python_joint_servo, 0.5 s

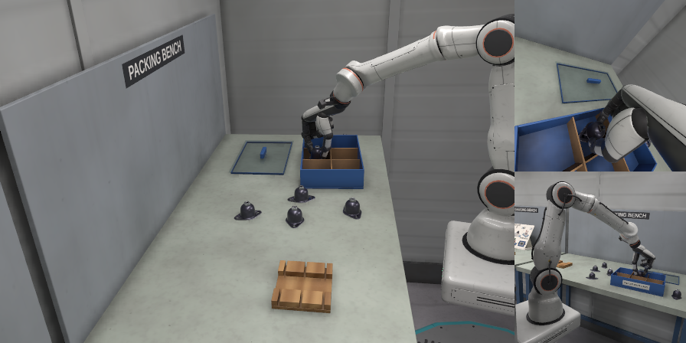R joints 20 4 111 -22 35 12, 609 -204 67, -1 0 -100, 86 -52 -1, 21, tips 21 37 176, 21 94 178, 9 64 89, -15 60 79, -31 60 72. Torso joints 375. Base. Camera 218 1177 655, 37 -83 -42, -92 -38 -6
arm.servo_j([0.348, 0.066, 1.936, -0.391, 0.602, 0.207])
arm.gripper.move(0.021)
arm.move_thumb(0.021, 0.037, 0.176)
arm.move_index(0.021, 0.094, 0.178)
arm.move_middle(0.009, 0.064, 0.089)
arm.move_ring(-0.015, 0.060, 0.079)
arm.move_little(-0.031, 0.060, 0.072)
torso.move(0.375)
base.move(0.000, 0.000, 0.000)

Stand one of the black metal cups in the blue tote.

arm.servo_j([0.347, 0.102, 1.990, -0.412, 0.496, 0.290])
arm.gripper.move(0.006)
arm.move_thumb(0.021, 0.043, 0.175)
arm.move_index(0.022, 0.088, 0.176)
arm.move_ring(-0.015, 0.061, 0.079)
arm.move_little(-0.031, 0.059, 0.073)
